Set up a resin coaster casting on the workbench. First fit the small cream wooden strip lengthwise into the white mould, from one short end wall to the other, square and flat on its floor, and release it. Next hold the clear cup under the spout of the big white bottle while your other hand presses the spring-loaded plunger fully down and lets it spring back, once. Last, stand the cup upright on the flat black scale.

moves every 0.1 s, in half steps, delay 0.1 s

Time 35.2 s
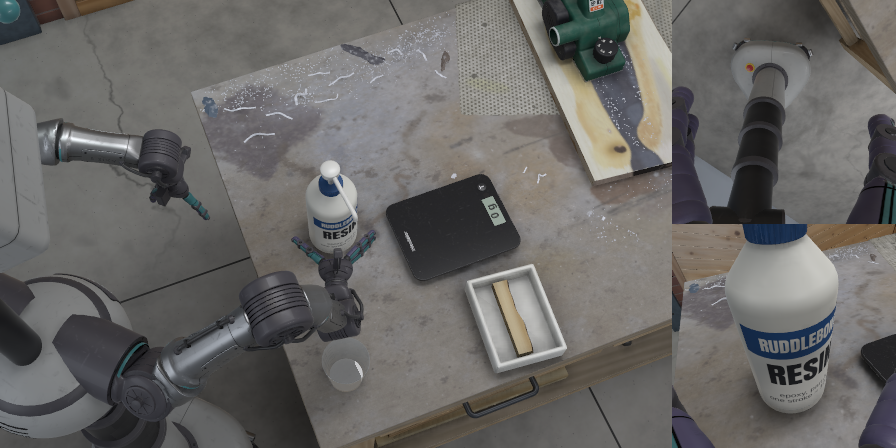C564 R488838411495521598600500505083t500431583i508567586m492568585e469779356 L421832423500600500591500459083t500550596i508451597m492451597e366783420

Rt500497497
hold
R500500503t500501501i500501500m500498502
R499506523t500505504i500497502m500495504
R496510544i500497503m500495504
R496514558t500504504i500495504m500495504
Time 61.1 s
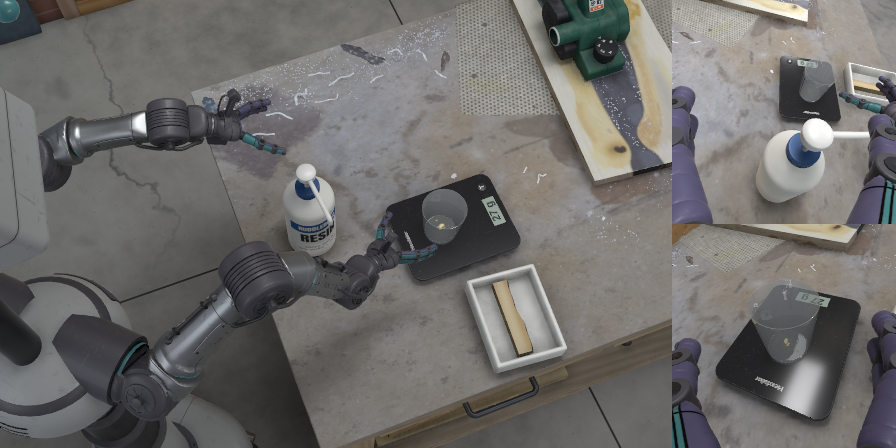C564 R520835410564535569573500432083t500451596i508548597m492548597e462776365 L463795439586545523532488406083t500550596i508451597m492450597e373790420

hold
hold
hold
hold
hold
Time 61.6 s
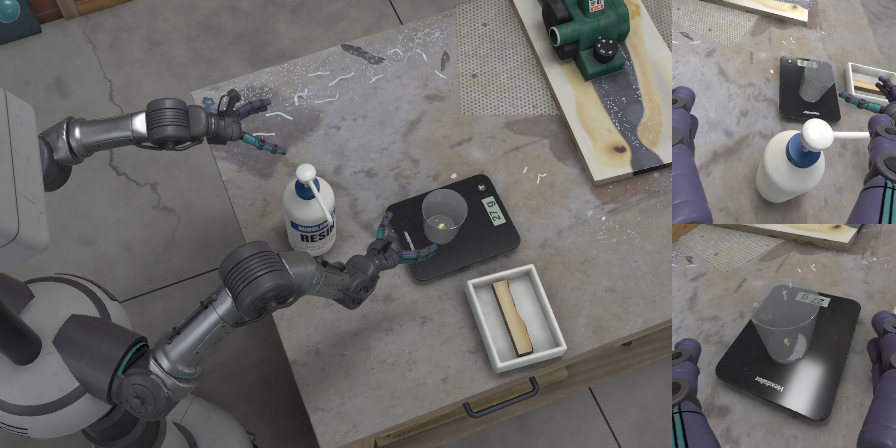C564 R520835410564535569573500432083t500451596i508548597m492548597e462776365 L463795439586545523532488406083t500550596i508451597m492450597e373790420

hold
hold
hold
hold
hold
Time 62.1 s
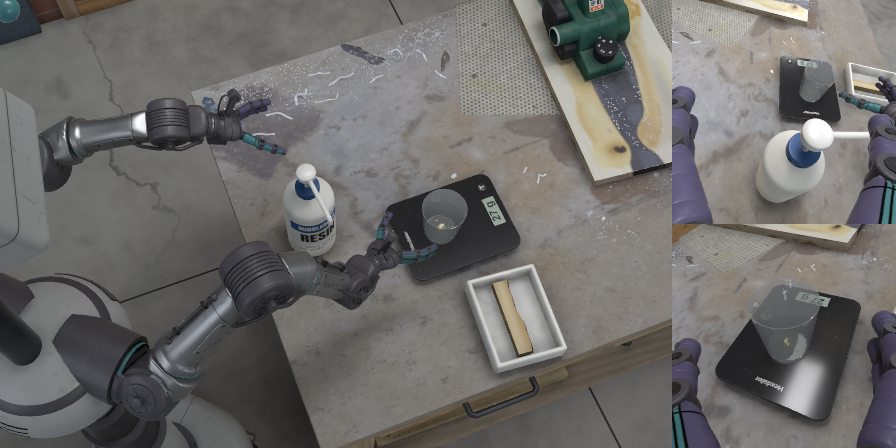C564 R520835410564535569573500432083t500451596i508548597m492548597e462776365 L463795439586545523532488406083t500550596i508451597m492450597e373790420

hold
hold
hold
hold
hold
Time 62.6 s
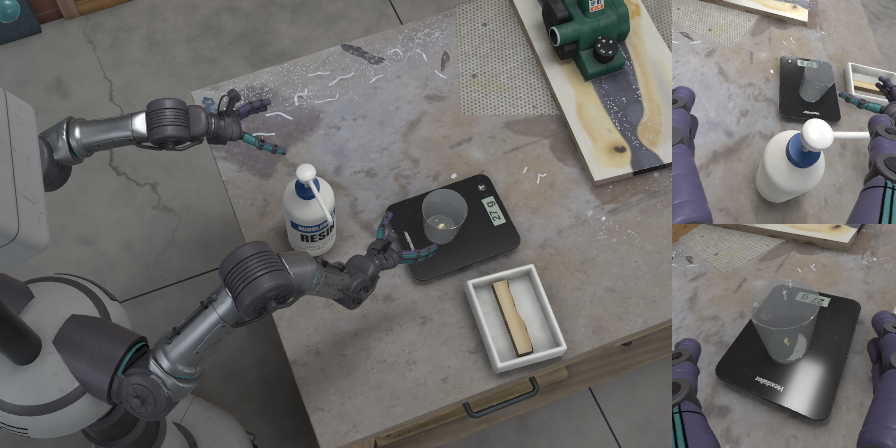C564 R520835410564535569573500432083t500451596i508548597m492548597e462776365 L463795439586545523532488406083t500550596i508451597m492450597e373790420

done
